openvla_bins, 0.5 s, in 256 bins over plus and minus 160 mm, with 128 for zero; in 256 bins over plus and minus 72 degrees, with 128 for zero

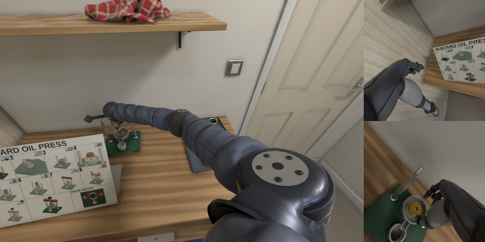R -340 40 814, 0 74 68, -40 -62 68, 29, tips 14 17 125, 15 77 126, 6 45 63, -10 42 56, -22 42 51. L -543 132 214, 0 75 66, 73 45 -51, 96, tips 15 12 123, 21 -106 124, 4 -106 125, -13 -107 122, -28 -104 102. Base. Head -47 41. Camera 668, 0 -75 -66

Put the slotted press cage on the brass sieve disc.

170 67 87 127 121 121 73 129 128 128 128 128 128 128 127 135 128 127 133 128 127 133 128 128 128 128 128 128 255 128 128 128 128 128 128 128 128 128 128 128 128 128 128 128 128 128 128 128 128
